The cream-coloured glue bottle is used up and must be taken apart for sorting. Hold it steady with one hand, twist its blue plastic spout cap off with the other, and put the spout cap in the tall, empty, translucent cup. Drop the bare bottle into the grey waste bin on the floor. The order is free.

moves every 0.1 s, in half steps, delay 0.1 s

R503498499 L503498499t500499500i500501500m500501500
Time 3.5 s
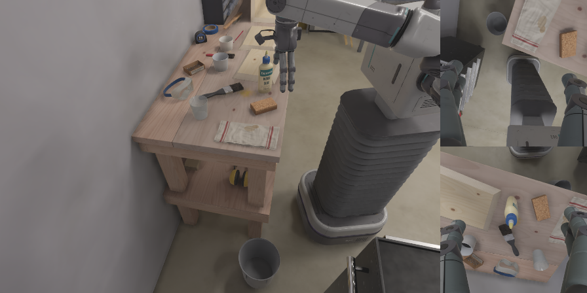C548 R556619516500600500506500400126t500425646i512574647m488574647e614578589 L538611423500600500494500600126t500575645i512426647m488426647e614571370

R500498500t500506500i500494500m500494500 L504504505504504502500t500494500i500506500m500506500
R497500501t500512500i500489500m500489500 L507512513508508502500t500488500i500512500m500512500
R495502502i500489500m500489500 L510524523515514506500t500488500i500512500m500512500
R491504500t500510499i500490499m500490499 L513536536520522508500t500490500i500511500m500511500
R488506501t500507500i500489500m500489500 L514542541524526510500t500493500i500504500m500504500
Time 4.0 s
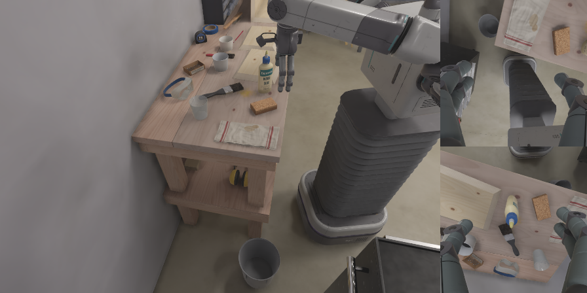C548 R555620516500600500506500400107t500437646i512561647m488561647e613578588 L539617428497599510505490599106t500562646i512439647m488439647e614575365

R488506501t500506500i500489500m500489500 L515542544526526511500t500495500i500504500m500504500
R488506501t500505500i500488500m500488500 L515544544525526513500t500499500i500500499m500500499
R488506501t500506500i500489500m500489500 L514544546524526515500t500497502i500508501m500508501
R489506503t500507500i500489500m500489500 L514542546524526515500t500502500i500502500m500502500e499534472
R489506503t500508500i500488500m500488500 L513542545523524517500t500499499i500502500m500502500
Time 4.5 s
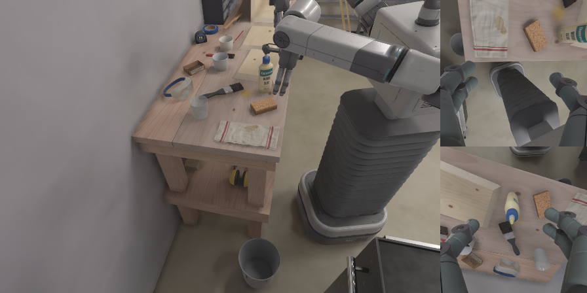C548 R550622517500600500506500400082t500446646i512545647m488545647e611579588 L542629442491594534531471590095t500557647i512445647m488445647e614584355

R489506503t500509500i500488500m500488500 L512544547523524517500t500488499i500509500m500509500
R489506503t500509500i500489500m500489500 L512542547524524519500t500499499i500500499m500500499
R487508502t500509500i500495500m500495500 L512542547523522521500t500495500i500504500m500504500
R488508501t500509500i500496500m500496500 L512542547523522521500t500505500i500495500m500495500
R490508502t500510500 L512542549523522521500
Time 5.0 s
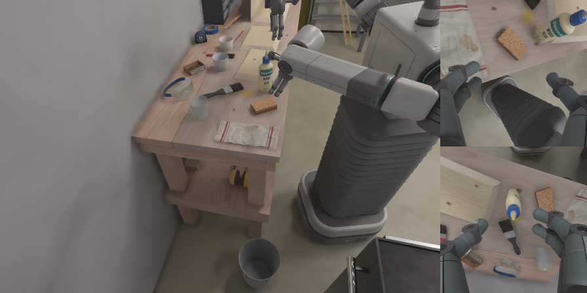C548 R547625518500600500506500400057t500459646i512533647m488533647e609580587 L545641455485582555556461573088t500553646i512448647m488448647e613596349

R492508503t500503499i500495499m500495499 L511542549522520523500
R490510502t500512497i500488497m500488497 L510540550521520525500e486548493
R489510503t500504500i500499500m500499500 L507540551520520526500e484548496
R491510504t500509499i500496500m500496500 L507538551520518526500e481554501
R492512503t500499501i500506501m500506501 L507540551520516526500e480558503
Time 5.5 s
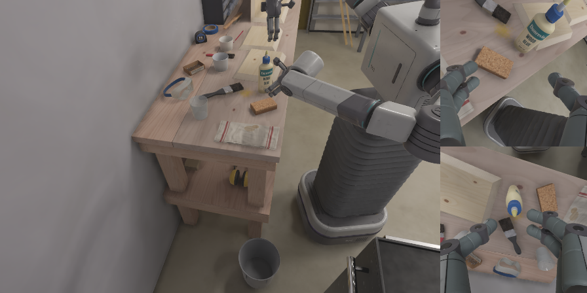C548 R543628518500600500506500400040t500470645i512527646m488527646e608581586 L547653469480566573576464554094t500556646i512445647m488445647e609609347

R493510501 L506538553522516527500e478566507
R493510501 L505536555521514529500e480568508
R495510502 L503538556521514529500
R495510502 L503532556520512531500
R496514503 L501532555520510531500
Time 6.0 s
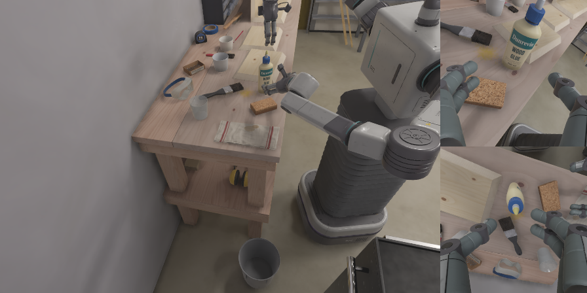C548 R541632519500600500506500400045t500469645i512531646m488531646e606583586 L547663485476545586590478536094t500556646i512445647m488445647e603628350

R496514503 L499530558520510531500
R497512501 L495526556518508530500
R500510500 L493520553517506527500
R503508499 L495512540513504523500
R503506499 L497508528510504516500
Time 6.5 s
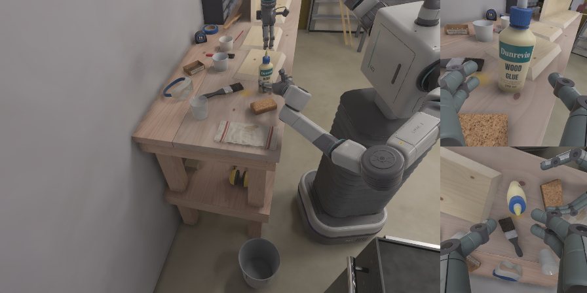C548 R540636519500600500506500400045t500469645i512531646m488531646e606584587 L545669499474524594596497527094t500556646i512445647m488445647e602655360

L499500515
L503500504501500503500
hold
hold
hold
hold
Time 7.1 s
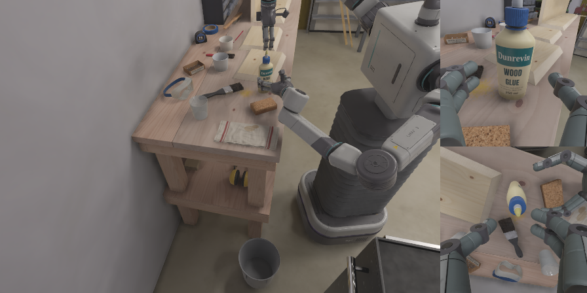C548 R540636519500600500506500400045t500469645i512531646m488531646e606584587 L545670501474521594596500527094t500556646i512445647m488445647e603660362

L503496499
R505496498 L505494498
R505494498 L505494498
hold
L503496499
hold
R504500497t500502500i500498500m500498500 L502498501
R505510496500504500500t500504500 L499500511
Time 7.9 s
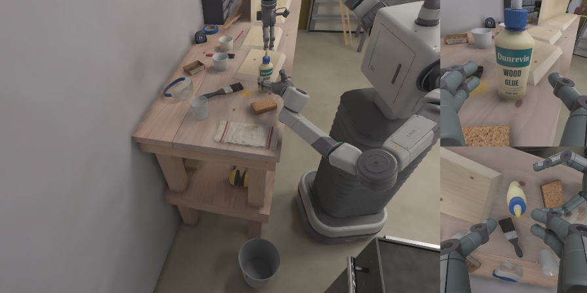C548 R540636519500600500506500400045t500469645i512531646m488531646e606584587 L545669501474521594596500527094t500556646i512445647m488445647e603659362

R504524493500506500500t500502500 L497502523t500496500i500502500m500502500
R504540493500510500500t500504499i500497500m500497500 L492504537t500494500i500504500m500504500
R503550495499512502500t500499500i500499500m500499500e494508499 L490506545502500501500
R504550497499512502500 L489508546i500504500m500504500
R505544498500512500500 L489508542i500503500m500503500
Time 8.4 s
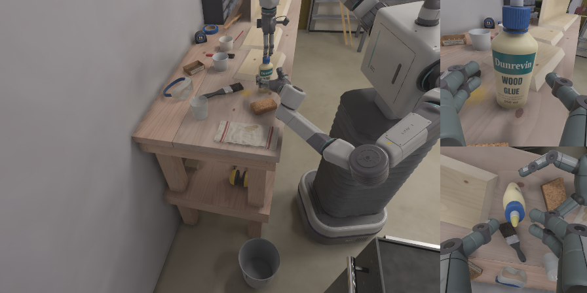C548 R540646518500600500498500400039t500472645i512528646m488528646e605586587 L542671510474520594596500526086t500551646i512448647m488448647e598662371

R504532500500510500500 L494502529t500502500i500499500m500499500
R503518499500506500500t500502500i500498500m500498500 L499502515t500497500i500505500m500505500
R504508497t500504500i500496500m500496500 L501498507t500500499i500502500m500502500
R504504497 L503498504t500496500i500504500m500504500
Rt500504500i500496500m500496500 L502498501t500497500i500504500m500504500
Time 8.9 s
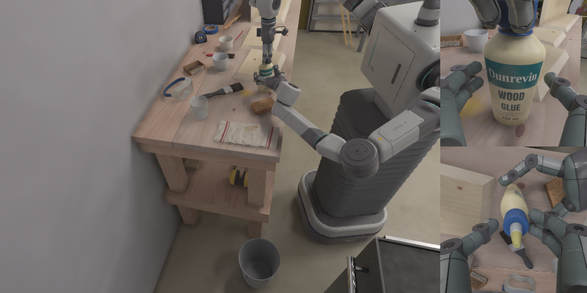C548 R540653518500600500492500400036t500473645i512526646m488526646e604588588 L541672516474520594596500527081t500550646i512452647m488452647e596662376

Rt500504500i500496500m500496500 Li500504500m500504500
Rt500504500i500496500m500496500 Lt500498500i500505500m500505500
Rt500504500i500496500m500496500 Lt500498500i500505500m500505500
Rt500499500i500496500m500496500 Lt500498500i500505500m500505500
Rt500504499i500497500m500497500 Lt500497500i500505500m500505500
